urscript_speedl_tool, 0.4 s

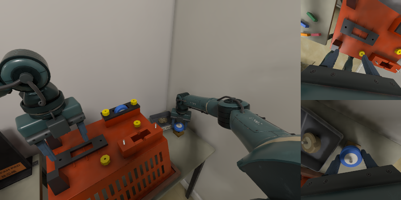R 177 602 584, 1 100 0, 95 -1 -30, 62. L -213 296 219, 0 100 0, 71 0 71, 71. Base. Camera 663, 0 57 82, 100 0 0

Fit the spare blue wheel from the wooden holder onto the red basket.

speedl(in_tool([0.000, 0.001, -0.036, 0.02, 0.00, 0.00]), a=5) # right
rq_move(120) # right
speedl(in_tool([0.000, 0.000, 0.000, 0.00, 0.00, 0.00]), a=5) # left
rq_move(91) # left
set_base([0.000, 0.000, 0.000])
